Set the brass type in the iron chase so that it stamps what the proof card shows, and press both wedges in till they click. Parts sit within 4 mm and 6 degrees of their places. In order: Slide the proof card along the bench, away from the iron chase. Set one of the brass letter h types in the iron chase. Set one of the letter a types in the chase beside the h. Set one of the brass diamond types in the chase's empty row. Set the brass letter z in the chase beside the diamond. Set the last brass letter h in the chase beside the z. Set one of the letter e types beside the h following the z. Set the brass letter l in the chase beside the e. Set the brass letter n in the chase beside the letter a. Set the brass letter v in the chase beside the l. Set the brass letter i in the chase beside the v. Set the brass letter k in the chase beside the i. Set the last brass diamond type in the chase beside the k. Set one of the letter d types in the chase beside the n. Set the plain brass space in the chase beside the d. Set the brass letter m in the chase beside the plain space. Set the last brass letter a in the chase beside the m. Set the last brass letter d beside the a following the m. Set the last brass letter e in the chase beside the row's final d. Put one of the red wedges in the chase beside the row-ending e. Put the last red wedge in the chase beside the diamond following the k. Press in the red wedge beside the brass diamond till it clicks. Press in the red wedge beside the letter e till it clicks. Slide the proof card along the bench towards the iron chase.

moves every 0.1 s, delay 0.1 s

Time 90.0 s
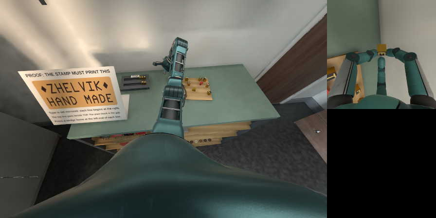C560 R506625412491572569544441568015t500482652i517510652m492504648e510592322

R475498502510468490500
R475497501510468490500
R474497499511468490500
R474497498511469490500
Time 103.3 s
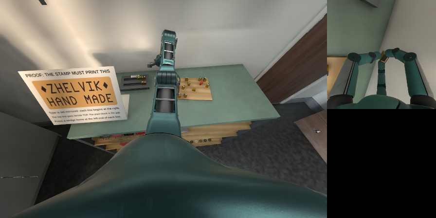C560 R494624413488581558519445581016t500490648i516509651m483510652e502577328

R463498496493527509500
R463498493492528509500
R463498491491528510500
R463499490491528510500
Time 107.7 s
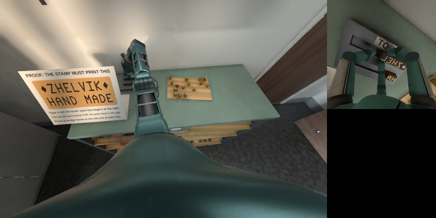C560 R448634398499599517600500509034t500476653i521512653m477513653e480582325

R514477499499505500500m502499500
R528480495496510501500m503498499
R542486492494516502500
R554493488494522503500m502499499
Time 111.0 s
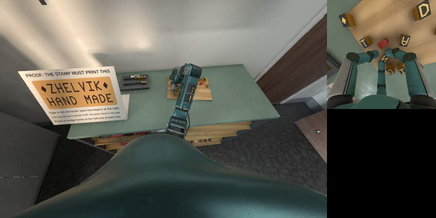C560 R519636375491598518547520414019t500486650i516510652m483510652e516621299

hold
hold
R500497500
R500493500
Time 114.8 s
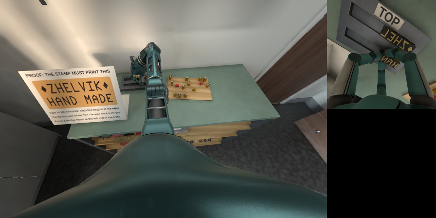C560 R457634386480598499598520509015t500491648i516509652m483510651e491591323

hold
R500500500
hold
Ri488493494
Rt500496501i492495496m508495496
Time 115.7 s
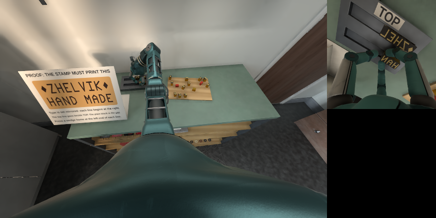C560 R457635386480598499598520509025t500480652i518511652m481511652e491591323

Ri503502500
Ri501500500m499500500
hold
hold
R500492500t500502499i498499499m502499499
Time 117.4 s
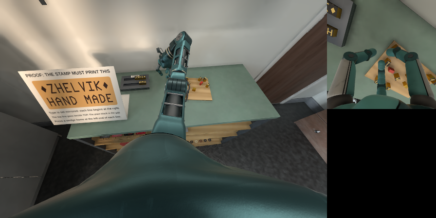C560 R506625395494599515600505507028t500478653i519511652m481511653e512584325

R561501506508503493500
R561501505509502492500
R561500505509502492500
R561500504510503492500
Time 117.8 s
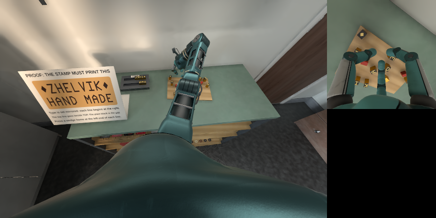C560 R532625397505596526600494504028t500477653i519511652m481511653e524583322

R560499503510503491500
R556500502509502491500
R549500501508502491500
R539502500507501492500
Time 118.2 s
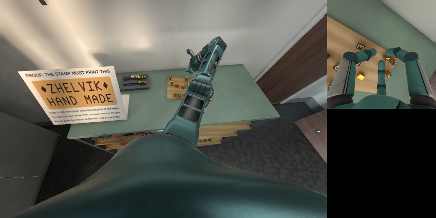C560 R557625398517591538598482499028t500477653i519511652m481511653e534581319

R528505500505501494500
R516509500
R506512500501500499500
R501508500
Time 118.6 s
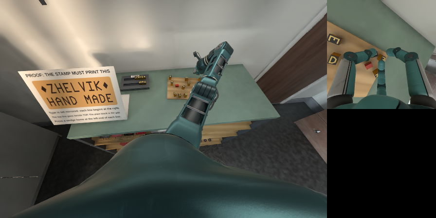C560 R567628399524587543597475496028t500477653i519511652m481511653e538582316

hold
R499500500
hold
hold
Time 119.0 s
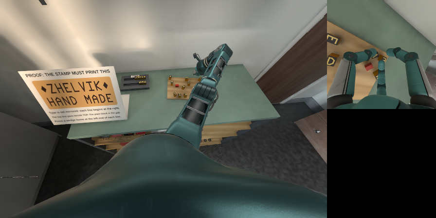C560 R567629398524587544597475497028t500477653i519511652m481511653e538583316

R499503500
R499508500
R499511500
R500511500
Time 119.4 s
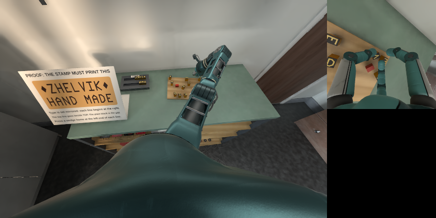C560 R567631398524587544597475497028t500477653i519511652m481511653e538584316

R500509500
R500507500t500503500i498499500m503498500
R500505500t500505500i496498500m505497500
R500503500t500505500
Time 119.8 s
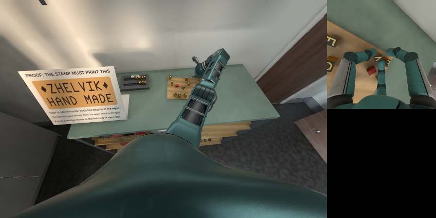C560 R567635398524587544597475497026t500479653i519511652m482510653e538585316

R500501500t500505500i496498500m505497500
Rt500501500i499500500m502499499
Rt500505497i495497497m507496496
R500501500t500509496i491495495m512493493
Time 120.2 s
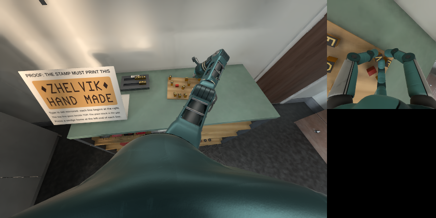C560 R567635398524587544597475497019t500482653i515509652m484509653e538585316

Rt500511494i488493493m515492491
Rt500507497i495497498m509495496
R500499500t500504498i503501501m505497497
R500496500m506497497
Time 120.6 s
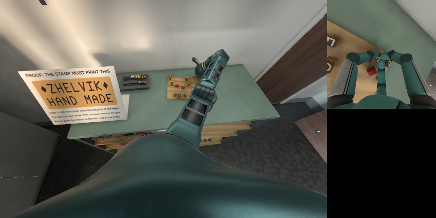C560 R567636398524587544597475497010t500483652i506504647m486508652e538585315

R500492500t500506497i502501501m507496496
R500485500t500504498i502501501m505497497
R498478500500501500500m505497498
R491474501497504499500t500505498i500500501m506496497
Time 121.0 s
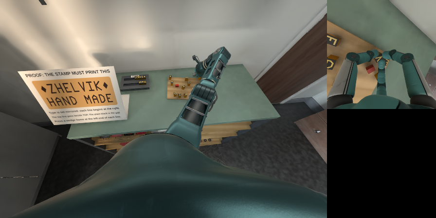C560 R567631398524587544597475496013t500483652i510506649m486508652e538584315

R482476501494508499500t500506498i498499500m507495497
R469483502491515499500t500507497i497498498m509495495
R459491501488521498500t500508496i496498497m510494495
R451495500488525497500t500509496i496497497m511493494
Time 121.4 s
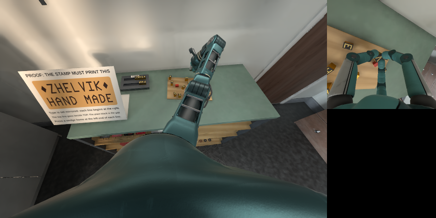C560 R558623399531590530595473484012t500483652i508505649m486508652e532583319

R449496499491527496500t500510495i496498497m512492493
R447499497494529496500i497498499
R447499497496530495500
R446500497499530495500
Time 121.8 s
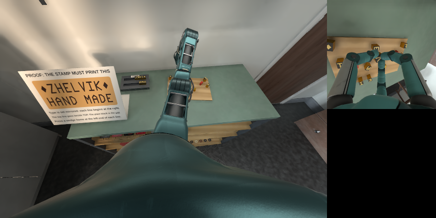C560 R537622397543590504580464452009t500484652i506503647m486508652e516584324

R444501497502531495500
R442504497506531495500
R442507499508529495500
R446512500510525496500
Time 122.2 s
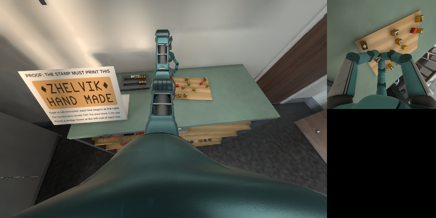C560 R513623396547587488549463421009t500484652i506503647m486508652e498585326

R453515501511520496500
R463518500510515496500
R473517501507510497500
R486516500504505499500t500509496i497498498m511492494
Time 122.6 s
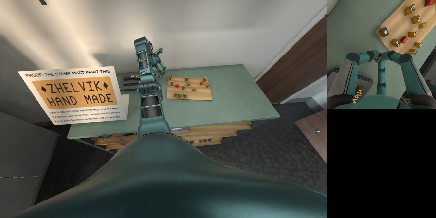C560 R495629396549586487523473407009t500484652i506503647m486508652e484587324

R496513500
R500509500m511492494
Rm511492494
Rm511492494
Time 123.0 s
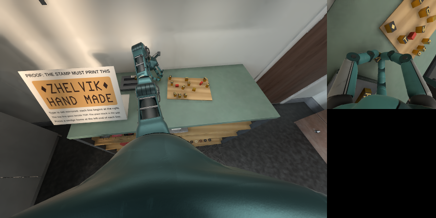C560 R493634397549586487520475405009t500484652i506503647m486508652e481589323

Rm511492494
Rm511492494
R501503500i497498497m511492494
R501506500i497497497m511492494
R501507500500499500500m511492494
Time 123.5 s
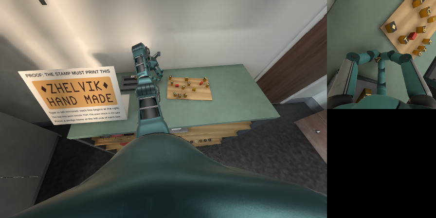C560 R493635397549586488521475405009t500484652i506503647m486508652e481589323

R500506500i497497498m511492494
R500504499i497497498m511491494
R500502499i497497498m511491494
R500501500i497497498m510491494
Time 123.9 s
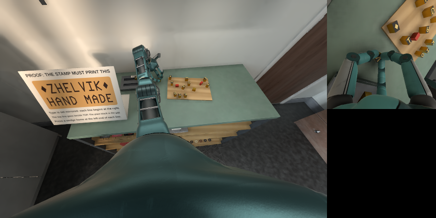C560 R493637397549586488521475406009t500483652i506503647m486508652e482590323

Ri497497497m510491493
Ri497497497m510491493
Ri497497497m510491494
Rt500507497i497498498m508493496
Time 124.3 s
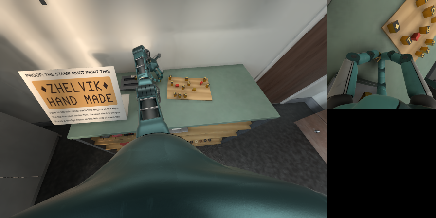C560 R493637397549586488521475406009t500483652i506503647m487508652e482590322

Rt500502499i499499500m503498499
Rt500499500i501500500m499500500
Rt500499500i501501500
Rt500498499i502501500m498501499
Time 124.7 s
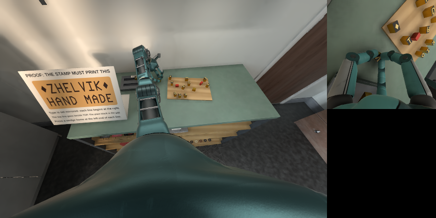C560 R493637397549586488521475406011t500482652i506503647m485508653e482590323

Rt500498500i503502501
Rt500497500i503502501m497502500
Rt500498500m498501500
Rt500499500i506504502m497502500
Rt500499500i508504503m498501500
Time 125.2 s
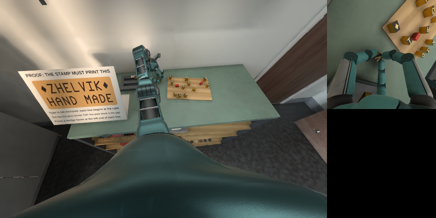C560 R493637397549586488521475406018t500479652i509505648m483510652e482590323

Ri508505504
hold
Ri504502502
R500499500t500498500i504502501m498501500
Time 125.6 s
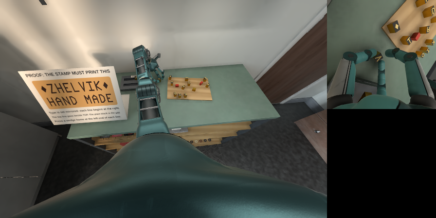C560 R493637397549586488521475406026t500478652i517510651m481511652e482590323

R500493500t500498501
R500485500500500501500
R500480500499499505500
R501480500497498510500
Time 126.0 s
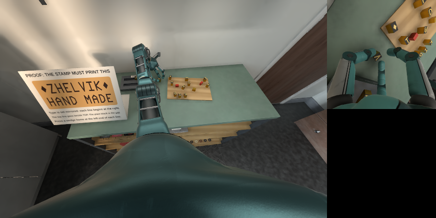C560 R493634397548587488522475406031t500476653i520512652m480512652e482590323

R502485499495496516500
R502493498494494522500
R501498496493491527500
R501498496494488529500
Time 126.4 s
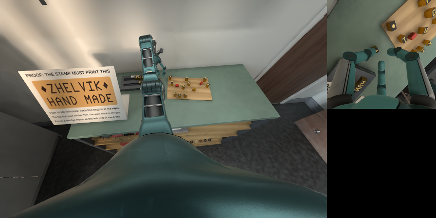C560 R493629396530594485532475409031t500476653i521512652m479512652e489586325

R501497496497487527500
R500498497499488524500
R499501499501491519500
R499505500502493514500
